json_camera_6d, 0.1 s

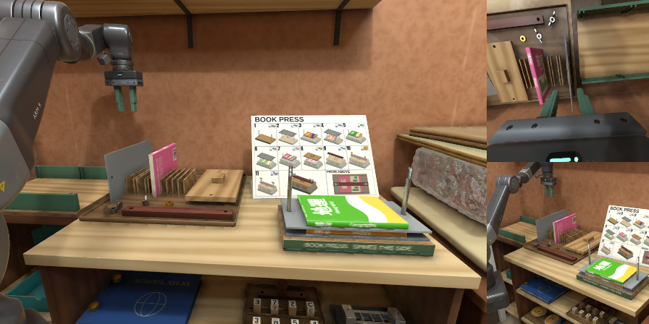R -401 -187 843, 0 97 25, -100 -2 9, 36. Base. Camera 1118, 0 -97 -24
{"arm": {"position": [-0.401, -0.187, 0.843], "rotation": [-0.093, 0.245, -0.965, -0.996, -0.025, 0.090], "gripper": 0.036}, "base": [0.000, 0.000, 0.000]}

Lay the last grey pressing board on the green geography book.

{"arm": {"position": [-0.408, -0.187, 0.845], "rotation": [-0.082, 0.245, -0.966, -0.997, -0.020, 0.080], "gripper": 0.036}, "base": [0.000, 0.000, 0.000]}
